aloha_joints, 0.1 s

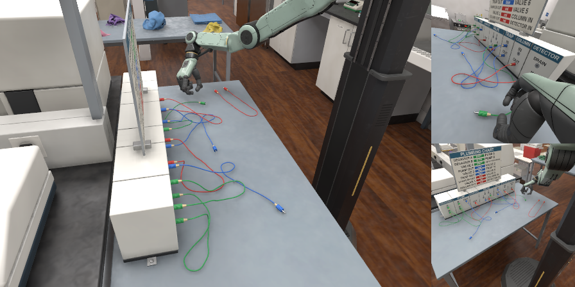R joints 50 47 35 37 -101 -83, 531 -345 46, -24 26 -94, 75 66 -1, 10, tips 22 36 129, 23 77 131, 8 52 89, -13 48 80. Torso joints 722. Base. Camera 668 951 680, -15 -80 -58, -98 18 0
[0.865, 0.821, 0.617, 0.647, -1.761, -1.443, 0.09, 0.022, 0.036, 0.129, 0.023, 0.077, 0.131, 0.008, 0.052, 0.089, -0.013, 0.048, 0.080, 0.722, 0.000, 0.000, 0.000]

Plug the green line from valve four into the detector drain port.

[0.866, 0.748, 0.720, 0.654, -1.798, -1.428, 0.08, 0.022, 0.036, 0.129, 0.023, 0.077, 0.131, 0.008, 0.053, 0.089, -0.013, 0.048, 0.080, 0.722, 0.000, 0.000, 0.001]
